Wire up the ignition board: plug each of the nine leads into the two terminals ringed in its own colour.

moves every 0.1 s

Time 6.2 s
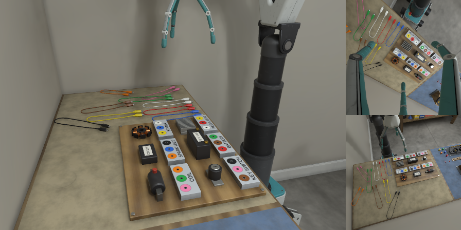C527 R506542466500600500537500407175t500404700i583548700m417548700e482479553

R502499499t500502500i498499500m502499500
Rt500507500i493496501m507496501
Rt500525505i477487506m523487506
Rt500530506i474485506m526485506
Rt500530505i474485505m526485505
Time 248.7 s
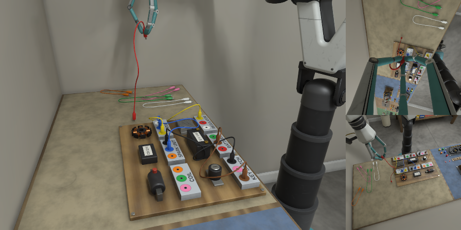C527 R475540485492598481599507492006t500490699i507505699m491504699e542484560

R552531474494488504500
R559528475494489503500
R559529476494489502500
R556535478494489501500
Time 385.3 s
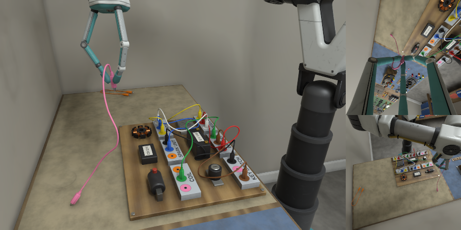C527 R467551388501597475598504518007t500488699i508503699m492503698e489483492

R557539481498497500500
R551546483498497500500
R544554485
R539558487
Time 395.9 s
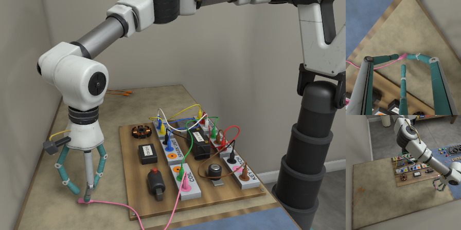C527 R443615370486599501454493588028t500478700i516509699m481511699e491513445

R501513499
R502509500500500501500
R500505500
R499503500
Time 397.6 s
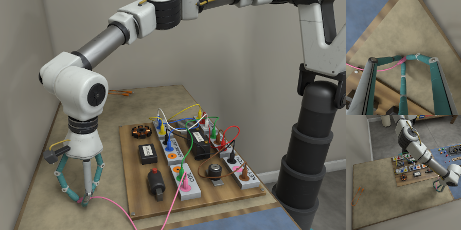C527 R442621370485599500453492588016t500487700i514508699m488507700e492516444

Rt500504499
R502502501t500505500m505496499
Rm505496498
Rt500505499m506495498
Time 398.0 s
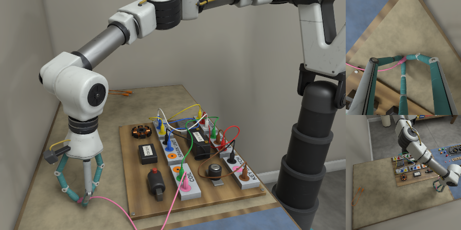C527 R442621370485599500453492588015t500488701i515508699m489507700e492516444

Rt500505498
hold
R502498500
R502492500
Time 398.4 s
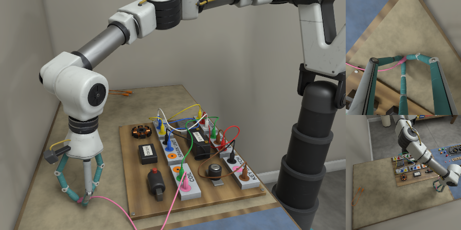C527 R442621370485599501453492588014t500489700i515509699m489507700e492516444

R502486500
R504480500t500500499m501498499
R505480500m502496498
R505486500m502495498
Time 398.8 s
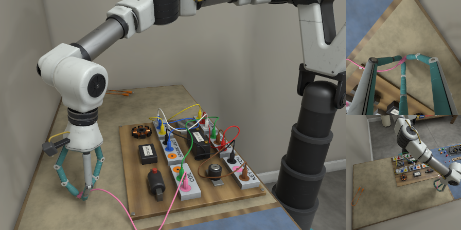C527 R442616370485599500453492588015t500488700i515508699m489507700e491513445

Rt500502499m503494498
Rt500504499m504495498
R502498500t500506499m505496499
hold
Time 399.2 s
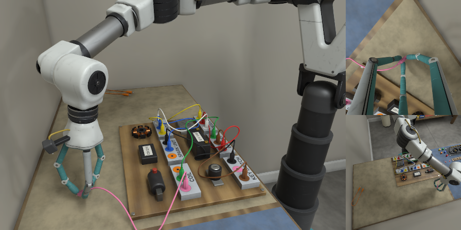C527 R443615370485599501453492588014t500488700i515509700m490506700e490512446

Rt500502500i496498500m502501500
Ri497498501
Rm503499499
Rt500502499i497498500m504497498
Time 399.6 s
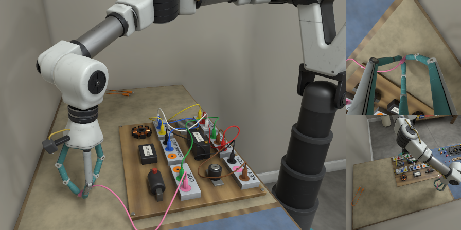C527 R443615370485599501453492588013t500489700i513507701m490507700e490512446

Rt500503499i495497500m504495498
Rt500503498i494497498m504494498
hold
hold
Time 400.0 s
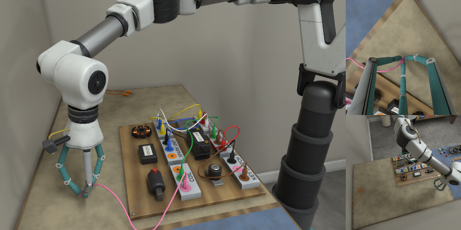C527 R443615370485599501453492588011t500488699i510506700m489505700e490512446

hold
hold
R503494500i493496497m507497497
R506489500t500510497i486492494m515493494
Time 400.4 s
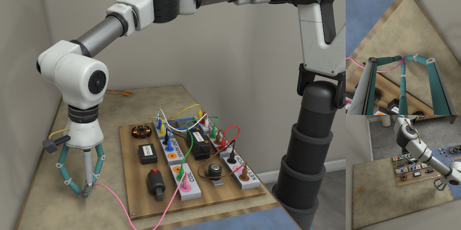C527 R443614370485599501453492588010t500488699i509505700m489505700e490512446

R508483500t500516494i479488490m521489490
R509482499i481489492m520488491
R507486500t500512496i485491494m516489493
hold
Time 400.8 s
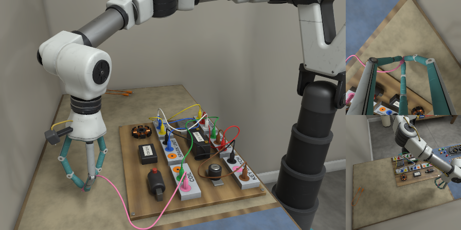C527 R445610370485599500453492588007t500490698i508504699m491505699e489508448

hold
hold
hold
R506489500
R512479502500501500500
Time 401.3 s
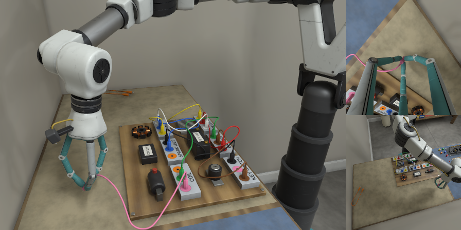C527 R446609370485599501453492588007t500489699i508504699m491505699e489508448

R521466504500507498500
R531459507500514496500
R543460510499523493500i485492494m516488493
R552466512498529491500e495478522
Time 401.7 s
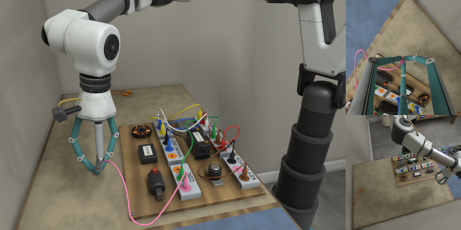C527 R454597372489599502465495593007t500489699i508504699m491505699e488501453

R557476514497534490500t500513495i484492493m517487492e495485526
R559485515496536490500t500515494i482490492m519486491
R558493515495538490500t500517493i480489490m522485489
R556497515494538490500t500518493i479488490m523484489
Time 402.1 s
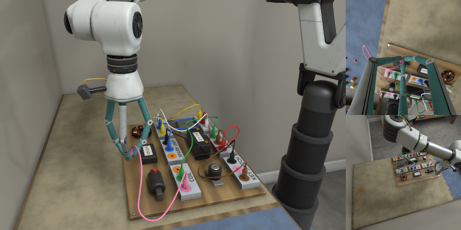C527 R473591377499600499503501600007t500490698i507505699m490504699e486496463

R555498515493538491500t500514495i483489492m520486491
R554499515492538492500t500512496i486490494m518488492
R555499515491538493500t500511496i487491494m517489492
R555499515491538494500
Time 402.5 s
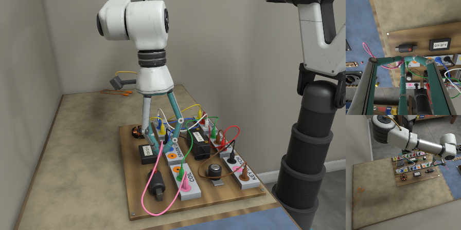C527 R491591381505599489545508589007t500490698i507505699m490504699e486497475

R557499515490538495500e502498536
R559499516490538496500e503495529
R563499516490538497500e502495524
R566500517490538498500
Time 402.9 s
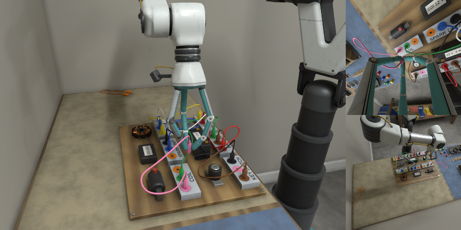C527 R510591385501597475578514561007t500489698i507505699m490504699e486495485

R568501517490535500500
R568505516491532500500t500514495i485490493m519488491
R563510514493524500500t500516494i482488492m522486490e498515474
R555514511496516500500t499518493i480487490m524485488
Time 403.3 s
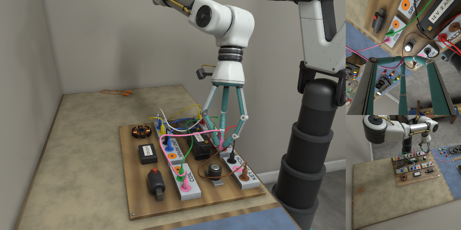C527 R530593390491594466594519528007t500490698i507505699m490504699e486498481

R543519509
R532521507t499512496i488491495m517489493
R522521505
R515518504t499512496
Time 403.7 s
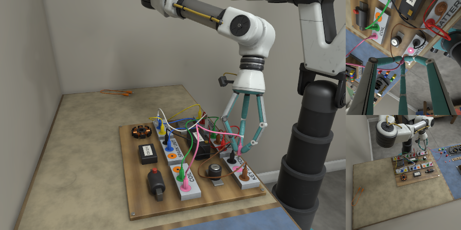C527 R542599393488593466596520521007t500489698i507504699m490504699e486506472

Ri487491494
R505505501
hold
hold
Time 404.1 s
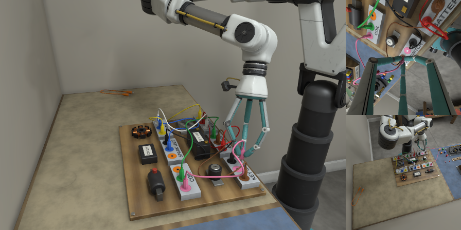C527 R544602393488593466596519521007t500489698i507504699m490504699e486509470

hold
hold
hold
R501499499499500501500
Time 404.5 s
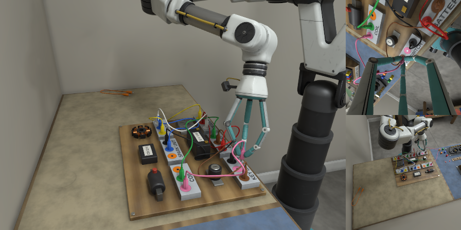C527 R544603393489593466596519521007t500489698i507504699m490504699e486509470

hold
R499505502499500500500
R497512504498500498500t499512495i488491494m517489492e499503521
R496516505498500498500
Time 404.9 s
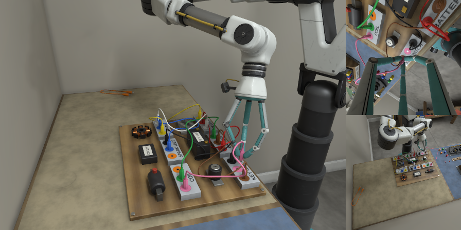C527 R544603393488593465596520520007t500489698i507504699m490504699e486510472

R497516504
R499514502
R500511500
R501509499
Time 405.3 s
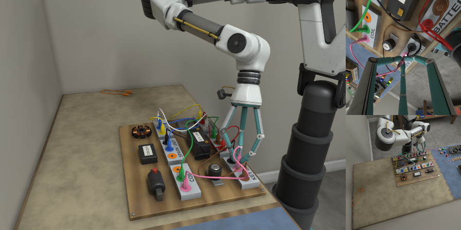C527 R542609394490592463596519520007t500489698i507504699m490504699e486512475

R501508500
R502506500
Rt499513496m518488492
Rt499515495i486490494m521487491
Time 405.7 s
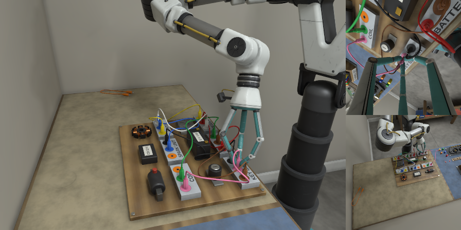C527 R542611394490592463596519520007t500489698i507504698m490503699e487514475

Rt499517494i483488492m523486489
Rt499519493i482487491m524486488
Rt499519493
R501502499t499519493
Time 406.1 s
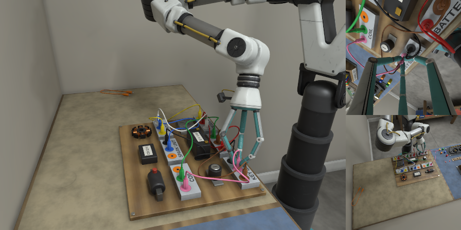C527 R542611394490592463596519520007t500489698i507504698m490503699e487514475

R501505499t499518493
R501508499
R501510499e500504503
R500511499e501504501
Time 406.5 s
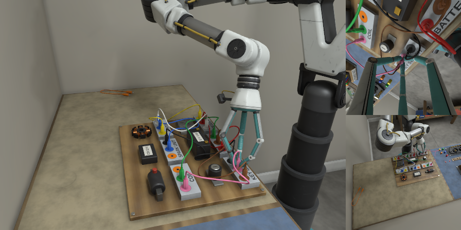C527 R543612394490592463596519520006t500489698i507503698m490503698e487515475

R500510499t499518494i483488493
Rt499518494
R500506499i478488490m525489490
hold
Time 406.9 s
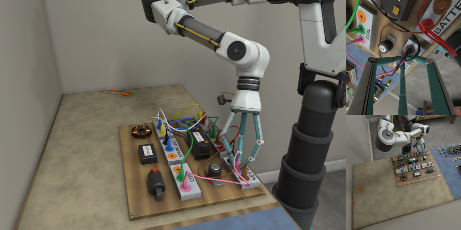C527 R543613394490592463596519520006t500489698i507503698m490503698e487515475

hold
R500501499
R500497499
R500496499
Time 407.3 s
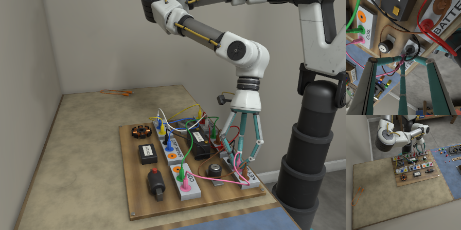C527 R543613395490592463596519520006t500489698i506504698m490504699e487515475

Rm525487489
Rt500514495i482488491m521488490
Rt500510496i485490493m518490492
Rt500512496i483488492m520488491
Rt500514494i480487490m523487489
Rt500495499i504503499m496503499
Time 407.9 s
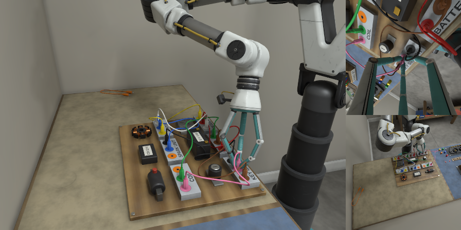C527 R542613394490593464596518520007t500490698i507504698m490504699e487515475

Rt500496498
Ri504503499m496503499
Rt500492500i506503499m494503499
Rt500493502i506503501m493504501
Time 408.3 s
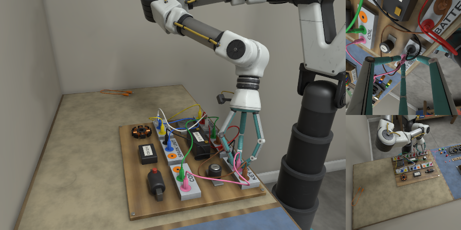C527 R542612394490592463596519520018t500484696i511508697m486508698e487515475

Rt500494503i504501502
Rm498502501
Rm500501501
hold
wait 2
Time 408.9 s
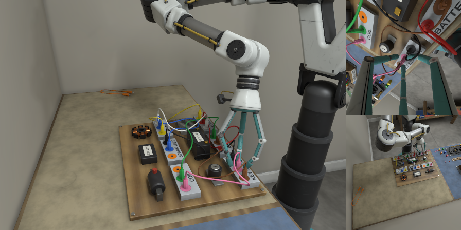C527 R542612394490592463596519520029t500478699i515509699m481511700e487515475

R502489499
R502476499501500500500e498483502
R502459499503500500500e496469499
R501447499505500500500e497457495
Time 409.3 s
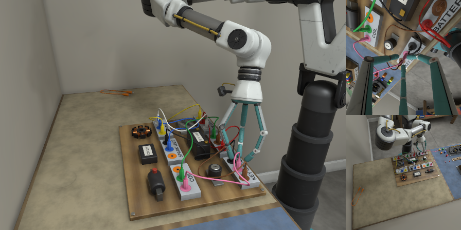C527 R542604394490593465596518520028t500478699i515509699m481511700e486510475

R500437500509502500500
R498432504511505500500
R491435515514508499500
R483444528515511499500e503458524
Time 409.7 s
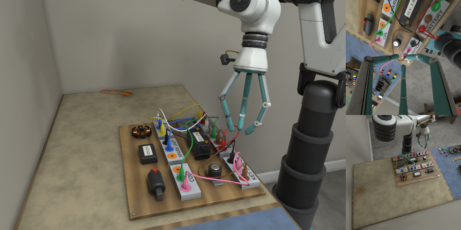C527 R540583398488597477597516517028t500478699i515509699m481511700e486495472

R473460541516513498500e504469543
R467475549516514497500e506480554
R463487554516516497500
R461495556516517496500
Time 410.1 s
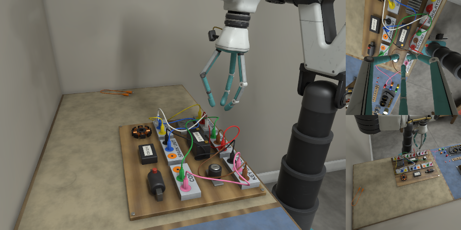C527 R529575415489599497599511503028t500478699i515509699m481511700e487486487

R460498556515518496500
R460499557514519496500
R460499557513519496500
R460499558511520496500e523508560
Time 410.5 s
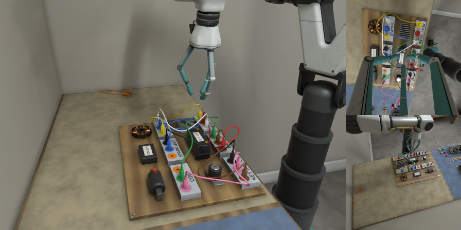C527 R515575435496599513598506483028t500478699i515509699m481511700e492489506

R460500558508521496500e528509561
R460499559505521498500e534510565
R461499560503522499500e538514563
R461499560502522500500e541514561
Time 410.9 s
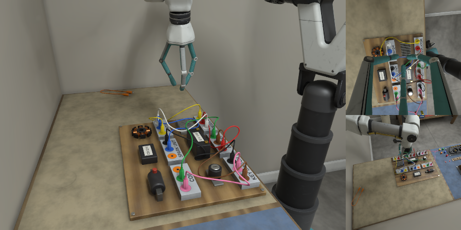C527 R502575455503598519591504460028t500478699i515509699m481511700e502492526

R461499560501522500500
R460499560500522500500
R460499560501522501500
R460499561501522501500
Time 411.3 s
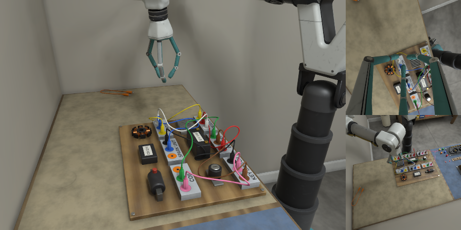C527 R489575475508598517578504438028t500478699i515509699m481511700e515497543

R461499561501522501500
R460499560500522500500
R461499560500521500500
R461499561501521501500
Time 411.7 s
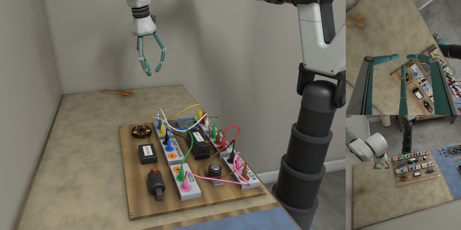C527 R476576495513598514561503420028t500478699i515509699m481511700e524500551

R460498561501520501500
R461498561501520501500
R460498560501519501500
R461499560501519501500
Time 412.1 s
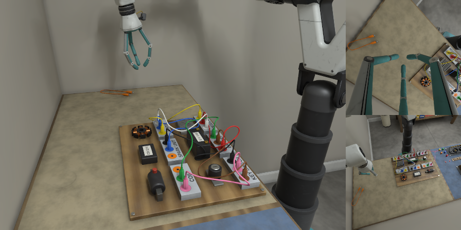C527 R462576515516598511541504409028t500478699i515509699m481511700e528501553

R461502560501517501500
R462508559500516501500
R464519555500515501500
R467531551501514501500
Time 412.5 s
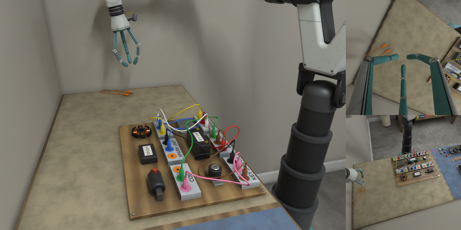C527 R451578532518598508525503403028t500478699i515509699m481511700e525500551

R473544542501513501500
R479552533501511501500
R485555524501508501500e474506477
R489552518e475508476
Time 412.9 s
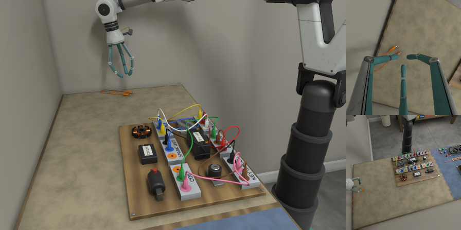C527 R443597545520598506512503401028t500478699i515509699m481511700e517502545

R492545514
R494537511
R496529508
R498521506
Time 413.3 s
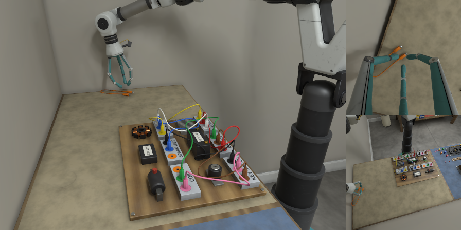C527 R440610549519598506511504401028t500478699i515509699m481511700e511505539

R500512502
hold
hold
R503498499
hold
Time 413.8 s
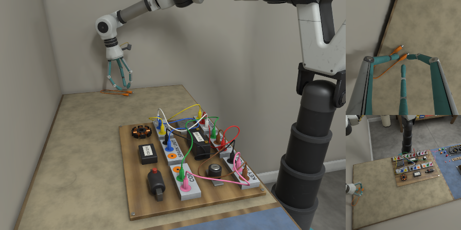C527 R439612549519598506511504401028t500478699i515509699m481511700e510506537

hold
hold
hold
R504497498
R505496498
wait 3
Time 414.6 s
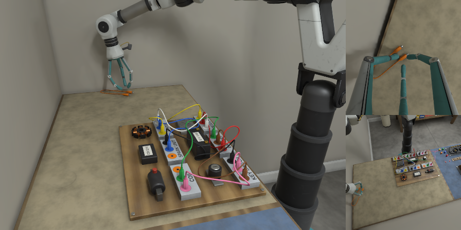C527 R440612549519598506511504401028t500478699i515509699m481511700e510506538

R502507498500495500500
R501516498501491500500
R501521498501491500500
R501519499
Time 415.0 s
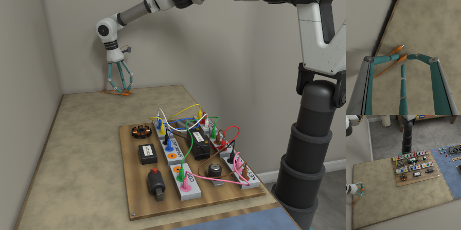C527 R439616549518598508518505402028t500478699i515509699m481511700e509508536

R502513500500497500500
R503508499
R504504499
R506502498
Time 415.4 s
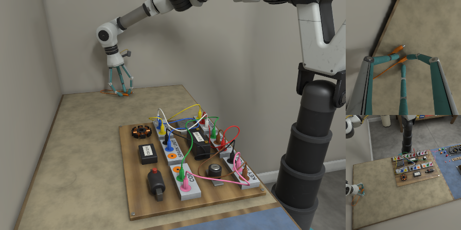C527 R439620549519598508520505402028t500478699i515508699m481511700e508510534

R507502498
R507503498
R505502499
hold
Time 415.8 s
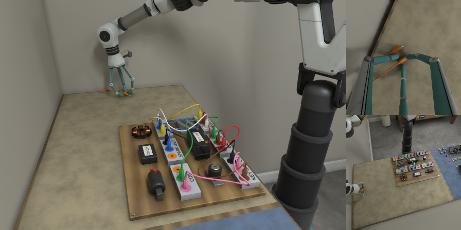C527 R440621548518598508520505402028t500478699i515507698m481511699e509510535

hold
Rt500502501m503499501
Ri500501501
Rt500503501
Rt500504500m499500501
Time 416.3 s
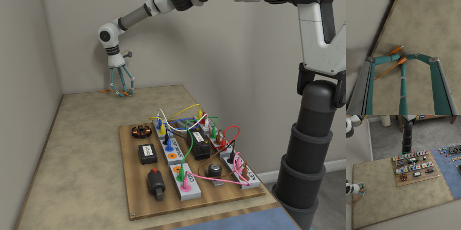C527 R440621548518598508520504402024t500480700i515507698m483510700e509510535

Rt500505500i501501501m498501501
Rt500505499m497502501
Rt500506499i502501501
Rm496502501
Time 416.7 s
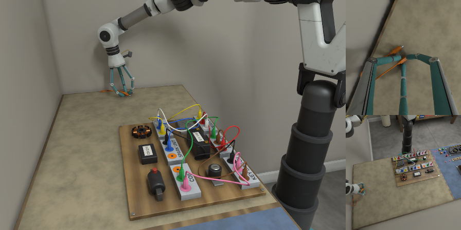C527 R440621548518598508520504402020t500486700i515507698m483510700e509510535

Rt500505499i503500501
Rt500505499m495502501
hold
Rt500500501i498501500m500500501
